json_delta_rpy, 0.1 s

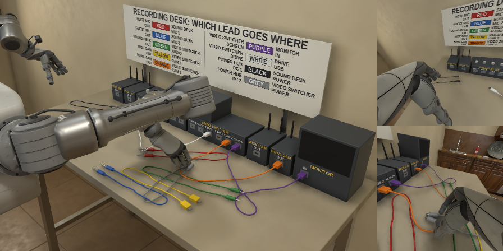R 608 -152 891, 42 -4 -91, -8 -100 0, 7, tips 17 34 122, 18 67 124, 7 47 80, -11 43 72. L 501 438 1093, 27 -32 -91, -77 -64 0, 104, tips 9 10 133, 25 -112 135, 6 -113 135, -11 -113 131. Base. Camera -206 -934 1609, 65 61 -45, 68 -73 0

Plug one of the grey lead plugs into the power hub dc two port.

{"right": {"position": {"x": -0.5, "y": 0.2, "z": -1.3}, "rotation": {"roll": 0.0, "pitch": 0.0, "yaw": -2.9}}}
